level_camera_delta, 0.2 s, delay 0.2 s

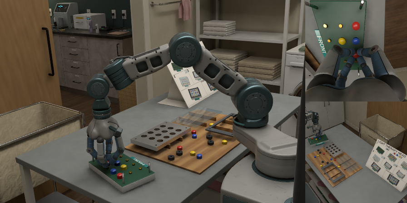R -184 577 1113, 0 100 0, -99 0 13, 14, tips 0 -16 156, 16 0 157, 0 16 157, -16 0 157. Base. Camera 634, -2 32 95, 100 5 0

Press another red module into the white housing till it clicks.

R500510501500500500486t500512494i479500488m500477486r521500488 B500500500
